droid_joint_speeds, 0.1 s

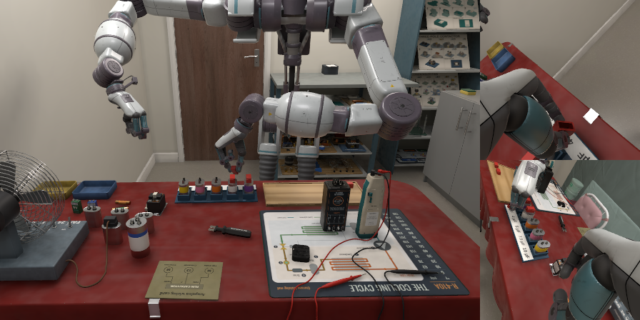R joints 59 103 -84 115 128 -34 -74, 374 -526 196, 1 0 -100, 57 82 0, 10, tips 24 37 133, 26 80 136, 8 54 93. L joints 59 20 -88 115 53 -67 -5, 335 -177 87, 0 16 -99, 13 98 16, 4, tips 21 -41 153, 24 -74 154, 9 -56 78. Torso joints 554. Base. Camera 1438 65 600, -90 -18 -39, -19 98 -1

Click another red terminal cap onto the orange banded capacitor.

[0.00, 0.00, 0.01, 0.01, -0.01, 0.00, 0.01, 0.92, 0.000, 0.000, 0.000, 0.000, 0.000, 0.000, 0.000, 0.000, 0.000, -0.15, 0.47, -0.10, 0.54, -0.88, 0.32, -0.08, 1.00, 0.000, 0.000, 0.000, 0.000, 0.000, 0.000, 0.000, 0.000, 0.000, 0.000, 0.000, 0.000, 0.00]
